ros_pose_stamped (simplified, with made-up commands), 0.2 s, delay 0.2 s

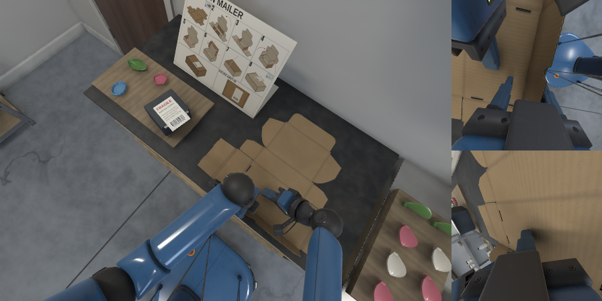R 485 61 16, 5 65 -76, 3 -76 -65, 0. L 404 92 38, 5 -24 -97, -100 -1 -5, 57. Base. Camera 308 146 726, 28 16 -95, 61 -79 5
right_pose: {position: {x: 0.4852, y: 0.0608, z: 0.0164}, orientation: {x: -0.938, y: -0.004, z: -0.027, w: 0.346}}
right_gripper: {position: 0.0000}
left_pose: {position: {x: 0.4044, y: 0.0924, z: 0.0383}, orientation: {x: 0.705, y: -0.699, z: 0.103, w: 0.065}}
left_gripper: {position: 0.0566}
base: {forward: 0.0000, left: 0.0000, turn_left: 0.000}

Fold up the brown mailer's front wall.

right_pose: {position: {x: 0.4813, y: 0.0605, z: 0.0091}, orientation: {x: -0.940, y: -0.004, z: -0.021, w: 0.341}}
left_pose: {position: {x: 0.4050, y: 0.0910, z: 0.0380}, orientation: {x: 0.707, y: -0.697, z: 0.085, w: 0.084}}
left_gripper: {position: 0.0560}
base: {forward: -0.0001, left: 0.0000, turn_left: 0.000}
